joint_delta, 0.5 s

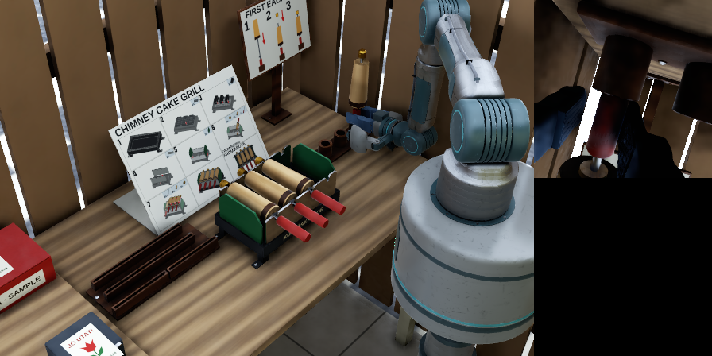R joints 66 82 98 -41 -77 0, 434 -510 71, 89 -41 -22, 42 91 0, 36. Torso joints 318. Base. Camera -3 1202 1325, 29 -70 -65, -92 -38 0

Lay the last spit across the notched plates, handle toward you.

R499500500500501501464 B500500500
